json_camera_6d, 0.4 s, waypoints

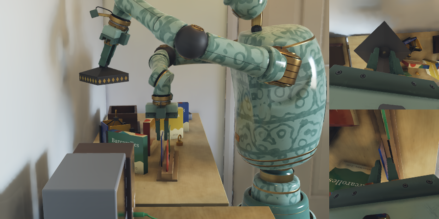R -8 97 1583, 1 98 22, 100 0 -8, 16. L -194 -156 1442, -37 87 31, 28 -21 94, 25. Base. Camera 1310, 0 -98 -22
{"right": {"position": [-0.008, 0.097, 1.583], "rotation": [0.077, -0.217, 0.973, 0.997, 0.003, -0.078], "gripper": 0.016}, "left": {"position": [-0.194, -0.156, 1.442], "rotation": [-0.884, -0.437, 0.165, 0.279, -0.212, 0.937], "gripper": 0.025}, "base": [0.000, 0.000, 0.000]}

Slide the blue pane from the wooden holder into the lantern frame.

{"right": {"position": [-0.009, 0.092, 1.581], "rotation": [0.076, -0.216, 0.973, 0.997, 0.004, -0.077], "gripper": 0.000}, "left": {"position": [-0.194, -0.156, 1.442], "rotation": [-0.884, -0.437, 0.165, 0.279, -0.212, 0.937], "gripper": 0.019}, "base": [0.000, 0.000, 0.000]}
